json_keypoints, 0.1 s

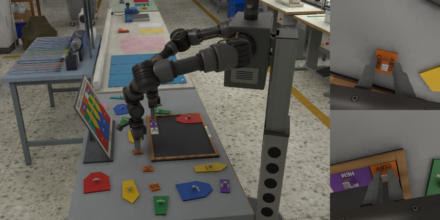R 558 -63 31, 0 0 -100, 39 -92 0, 12. L 519 282 25, 0 0 -100, 52 -86 0, 31. Base. Camera -82 1734 955, 27 -86 -42, -96 -29 -2
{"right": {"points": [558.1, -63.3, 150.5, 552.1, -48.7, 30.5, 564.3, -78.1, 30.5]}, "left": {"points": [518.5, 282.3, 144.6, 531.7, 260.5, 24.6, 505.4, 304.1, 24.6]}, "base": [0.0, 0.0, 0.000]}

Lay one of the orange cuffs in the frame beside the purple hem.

{"right": {"points": [558.7, -62.8, 149.5, 555.0, -53.5, 29.5, 562.8, -72.1, 29.5]}, "left": {"points": [517.8, 282.7, 140.5, 523.2, 274.1, 20.5, 512.9, 291.2, 20.5]}}
